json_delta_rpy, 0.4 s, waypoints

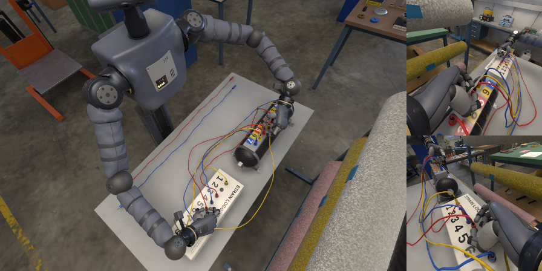R 502 -247 90, -46 52 -72, 75 67 0, 7, tips 17 31 107, 18 63 107, 6 43 74, -10 41 63, -21 39 60. L 512 164 185, -43 -55 -71, -78 62 0, 6, tips 17 -31 107, 18 -63 108, 7 -43 74, -10 -40 67, -22 -39 58. Base. Camera 661 -359 978, -38 37 -85, 78 63 -8

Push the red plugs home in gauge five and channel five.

{"right": {"position": {"x": 1.9, "y": -2.1, "z": 8.4}, "rotation": {"roll": -19.2, "pitch": -16.6, "yaw": 2.9}, "grip": 0.06, "thumb": {"thumb_x": 0.1, "thumb_y": 1.5, "thumb_z": 0.0}, "index": {"index_x": 0.2, "index_y": -0.7, "index_z": 0.3}, "middle": {"middle_x": 0.0, "middle_y": 0.1, "middle_z": 0.6}, "ring": {"ring_x": 0.0, "ring_y": -1.2, "ring_z": 2.8}, "little": {"little_x": 0.4, "little_y": -0.2, "little_z": 0.6}}, "left": {"position": {"x": 3.5, "y": 2.9, "z": 9.1}, "rotation": {"roll": 20.2, "pitch": -15.0, "yaw": -2.7}, "thumb": {"thumb_x": 0.0, "thumb_y": -1.0, "thumb_z": 0.0}, "index": {"index_x": -0.6, "index_y": -0.3, "index_z": 0.0}, "middle": {"middle_x": 0.0, "middle_y": -0.5, "middle_z": -0.1}, "ring": {"ring_x": 0.0, "ring_y": -0.2, "ring_z": -0.4}, "little": {"little_x": 0.0, "little_y": 0.0, "little_z": 2.0}}, "base": {"forward": -0.1, "left": 0.0, "turn_left": 0.0}}
